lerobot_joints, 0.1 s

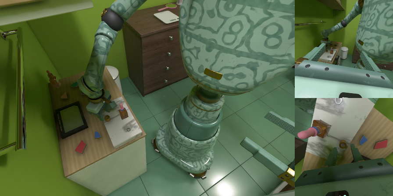R joints 27 46 -51 83 75 -84 -55, 398 -345 85, 0 1 -100, 96 29 0, 42. L joints 19 55 -34 105 -65 88 -126, 316 159 381, -27 -96 -7, -95 28 -12, 110. Torso joints 431. Base. Camera 584 51 676, -51 -38 -77, -60 80 -1
{"right_j1.pos": 27.3, "right_j2.pos": 45.9, "right_j3.pos": -50.7, "right_j4.pos": 82.6, "right_j5.pos": 75.3, "right_j6.pos": -83.8, "right_j7.pos": -54.8, "right_grip.pos": 38, "left_j1.pos": 18.7, "left_j2.pos": 54.9, "left_j3.pos": -33.8, "left_j4.pos": 104.9, "left_j5.pos": -65.2, "left_j6.pos": 88.1, "left_j7.pos": -125.6, "left_grip.pos": 100, "t1.pos": 431.4, "forward.pos": 0.0, "left.pos": 0.0, "turn_left.pos": 0.0}

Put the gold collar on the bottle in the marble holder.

{"right_j1.pos": 27.1, "right_j2.pos": 45.5, "right_j3.pos": -50.8, "right_j4.pos": 81.8, "right_j5.pos": 74.8, "right_j6.pos": -83.1, "right_j7.pos": -55.3, "right_grip.pos": 38, "left_j1.pos": 18.7, "left_j2.pos": 54.9, "left_j3.pos": -33.8, "left_j4.pos": 104.9, "left_j5.pos": -65.2, "left_j6.pos": 88.1, "left_j7.pos": -125.6, "left_grip.pos": 100, "t1.pos": 431.4, "forward.pos": 0.0, "left.pos": 0.0, "turn_left.pos": 0.0}
